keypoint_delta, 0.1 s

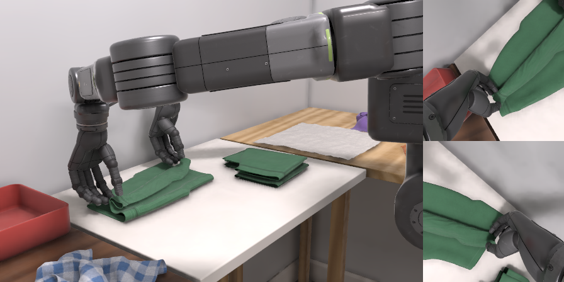R -93 366 1151, 46 82 -36, -64 58 51, 23, tips 15 27 125, 21 65 125, 4 65 125, -12 65 122, -27 68 109. L -202 367 916, 45 82 -36, 64 -58 -51, 23, tips 14 -27 125, 21 -65 125, 4 -66 125, -12 -66 122, -28 -67 109. Base. Camera 408, 0 27 96, 100 1 0

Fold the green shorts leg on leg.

R502493498497505502488508509t500496500i500504500m500504500r500504500l500504500 L502492499496506501487508508t501503500i500496500m500496500r500496500l500495500 B500500500
